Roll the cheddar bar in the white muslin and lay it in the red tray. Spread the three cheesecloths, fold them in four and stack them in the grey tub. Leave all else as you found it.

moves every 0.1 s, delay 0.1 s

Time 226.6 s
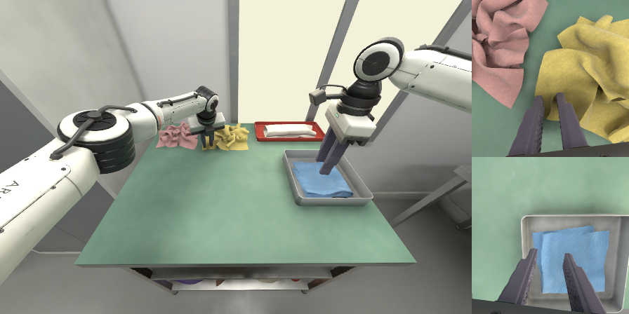C543 R565581330501600500515500599040e618526279 L469610392486593533593500538020e447537302 E500543

hold
hold
hold
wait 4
L500502500499500500490
L500502500499500500490
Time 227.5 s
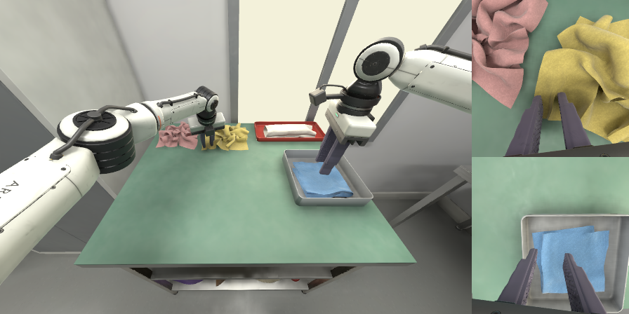C543 R565581330501600500515500599040e618526279 L469610392486593533593500538024e447537302 E500543

L500502500500500500490
hold
L500502499500500500504
hold
L500502500500500500491
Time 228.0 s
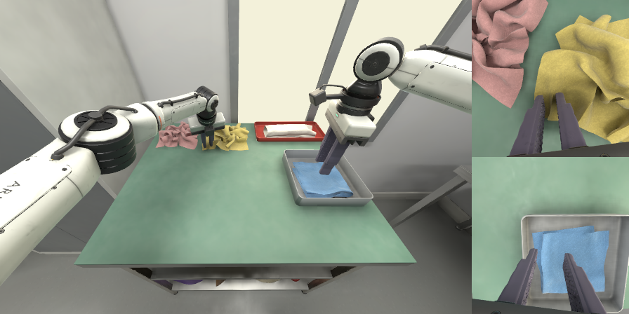C542 R565581330501600500515500599040e618526279 L469610392486593533593500538018e448537302 E500543

L500501500500500500491
L500501500500500500491
hold
L500501500500500499504
hold
L500502500499500500495
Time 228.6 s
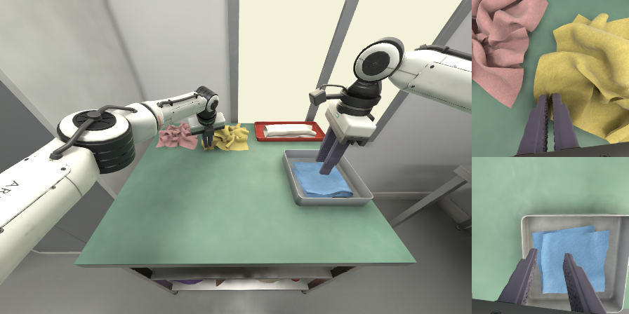C542 R565581330501600500515500599040e618526279 L469610392486593533592500538008e447537302 E500543

hold
L500502500500500500494
L500502500500500500494
L500502500500500500495
hold
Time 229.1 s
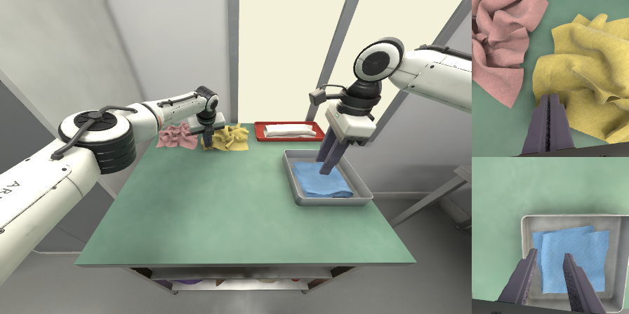C542 R565581330501600500515500599040e618526279 L469610392486593533592500538002e448537302 E500543

hold
L500501500500500500495
hold
hold
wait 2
Re500501500 L501496497e496492500
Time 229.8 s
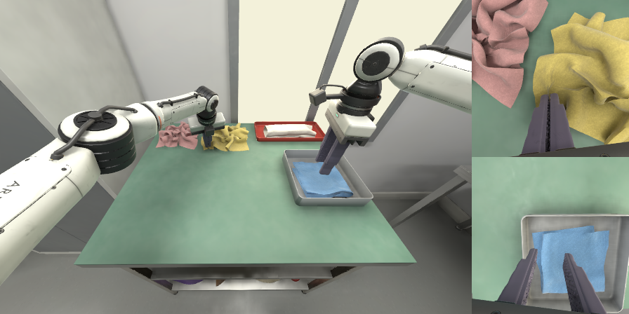C543 R565581330501600500515500599040e618526279 L469610392486593533593500538002e448537302 E500543

Re500496499 L502491494499500499500
L504485489498500499500
L507484484497499499500
L510489478497497498500
L513496472495495497500
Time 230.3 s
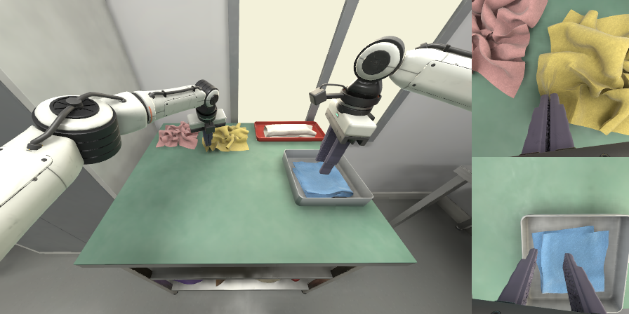C543 R565581330501600500515500599040e618525279 L472604386487594530592500539002e441529302 E500543

L514498468494494497500
L516499465494493498500
L516499463495493498500e490488497
L515499462495493497500e490489498
L512500462494493497500e489491497
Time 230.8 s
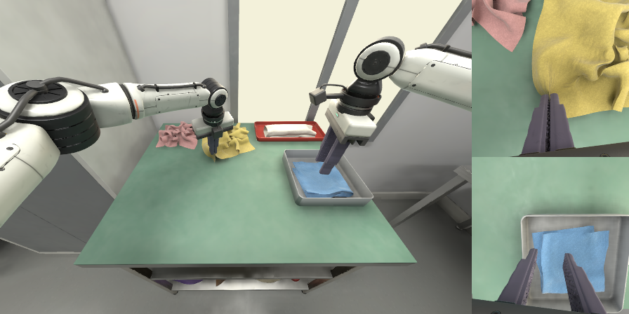C543 R565581330501600500515500599040e618525279 L480603368488597521587500550002e435524301 E500543

L509501462494493497500e489493498
L504500463495493497500
L500500465495493497500
L494501465495494497500
L490500465495494497500
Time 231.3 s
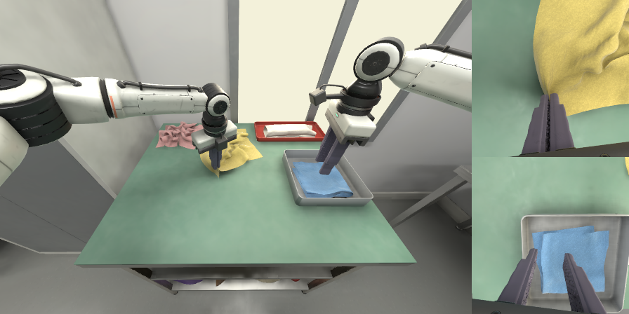C543 R565581330501600500515500599040e618525279 L483604350492599512580500560002e428521300 E500543

L486500465496494497500e472494491
L483500466496493497500e471493489
R500500500 L482500467496493497500
L482500468496495497500
L482501468497499498500
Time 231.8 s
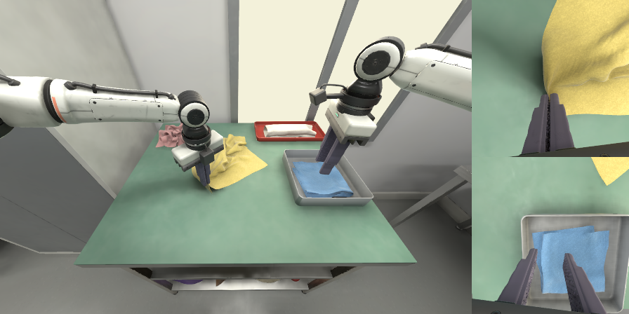C543 R565581330501600500515500599040e618525279 L475603329497600504572499569002e409518293 E500543

L482501469498502499500
L481500471498503500500
L479500472499504500500e477497484
L478501472499504500500e476497482
L478501472499504500500
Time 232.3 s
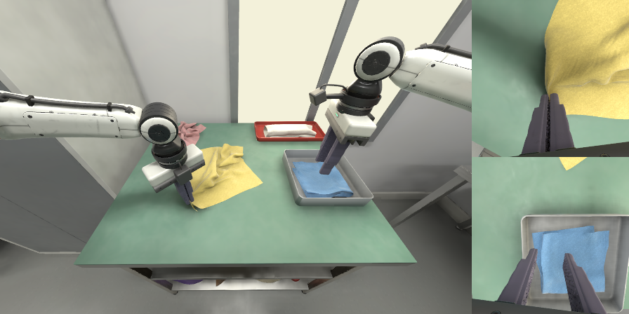C543 R565581330500600500515500599040e618525279 L465604314499600502575499567002e398518286 E500543

L479501475499503500500
L481501479499503500500
L485501484
L490500490499501501500
L495500495
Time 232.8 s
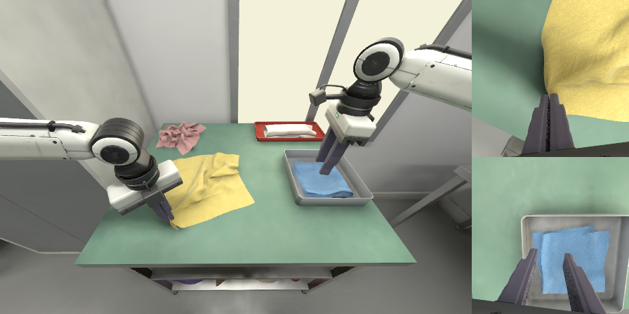C543 R565581330501600500515500599040e618525279 L454604301500600501578499562002e385520275 E500543

hold
hold
hold
R497500499500498500500
R492500499500494500500
R487501498500491500500
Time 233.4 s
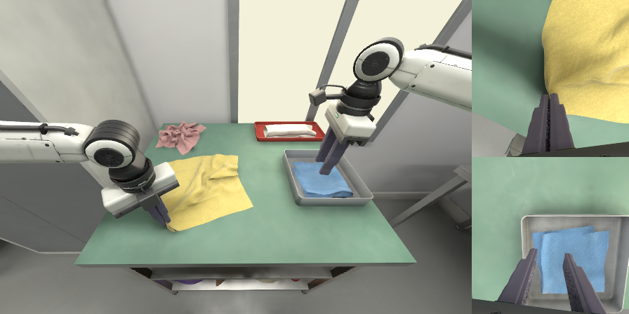C543 R564581330501600500513500599040e617525280 L453604300499600500579500562002e385519275 E500543

R483502497500488500500
R480503497500485500500
R477504496500483500500
R475505496500483501500
R475506496500483501500
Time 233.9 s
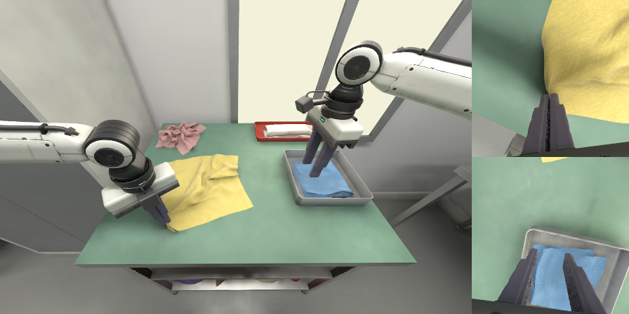C543 R555582328501600500490500599040e613525283 L453604300499600500579500562002e385519275 E500543

R474507496500483500500
R474508496500483500500
R474509495500482500500
R474510495500482500500e483500511
R473511495500483501500
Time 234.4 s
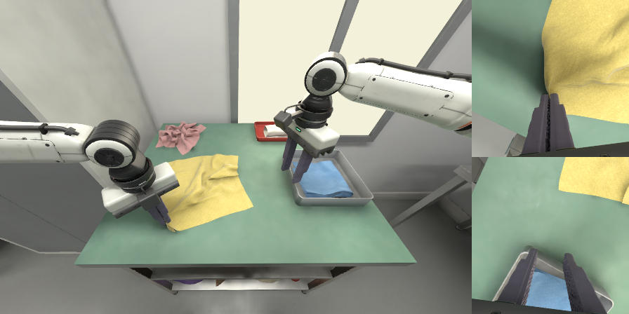C543 R539587325501600500455500589040e603527291 L453604300499600500579500562002e385520275 E500543

R472511495500483501500
R472513495500483500500
R472513495500483500503
R472513495500483500500
R471514495500483500500
